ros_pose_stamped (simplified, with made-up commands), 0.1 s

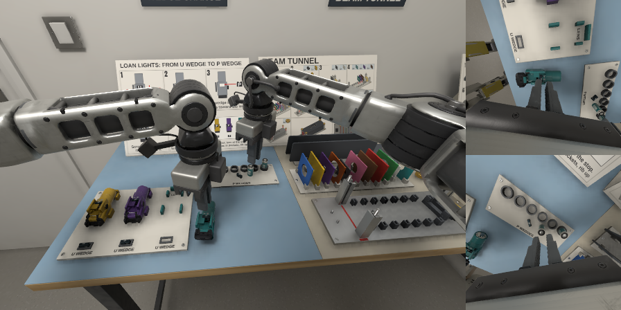R 545 -113 73, 0 0 -100, 73 -68 0, 14. L 404 20 74, 0 0 -100, 93 -37 0, 9. Base. Camera 127 -10 395, 80 -9 -59, -11 -99 0
right_pose: {position: {x: 0.5451, y: -0.1130, z: 0.0727}, orientation: {x: -0.916, y: -0.400, z: 0.000, w: 0.000}}
right_gripper: {position: 0.0142}
left_pose: {position: {x: 0.4044, y: 0.0196, z: 0.0736}, orientation: {x: -0.827, y: -0.562, z: 0.000, w: 0.001}}
left_gripper: {position: 0.0094}
base: {forward: 0.0000, left: 0.0000, turn_left: 0.000}

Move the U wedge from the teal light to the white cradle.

right_pose: {position: {x: 0.5451, y: -0.1129, z: 0.0727}, orientation: {x: -0.916, y: -0.400, z: 0.000, w: 0.000}}
right_gripper: {position: 0.0137}
left_pose: {position: {x: 0.4000, y: 0.0206, z: 0.0761}, orientation: {x: -0.766, y: -0.642, z: 0.000, w: 0.000}}
left_gripper: {position: 0.0097}
